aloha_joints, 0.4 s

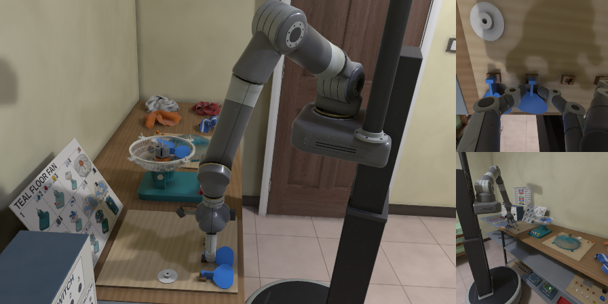R joints -70 57 -14 113 38 18 86, 308 373 43, 1 -3 -100, 35 -93 4, 20, tips 0 -22 176, 30 123 158, 0 21 178, -30 123 158. Torso joints 910. Base. Camera -50 1240 805, 32 -85 -42, -93 -37 6
[-1.222, 1.002, -0.242, 1.978, 0.657, 0.309, 1.500, 0.13, 0.000, -0.022, 0.176, 0.030, 0.123, 0.158, 0.000, 0.021, 0.178, -0.030, 0.123, 0.158, 0.910, 0.000, 0.000, 0.000]

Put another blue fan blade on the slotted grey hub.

[-1.216, 1.005, -0.235, 1.978, 0.662, 0.300, 1.498, 0.04, 0.000, -0.014, 0.176, 0.030, 0.124, 0.157, 0.000, 0.015, 0.178, -0.030, 0.125, 0.157, 0.910, 0.000, 0.000, 0.000]
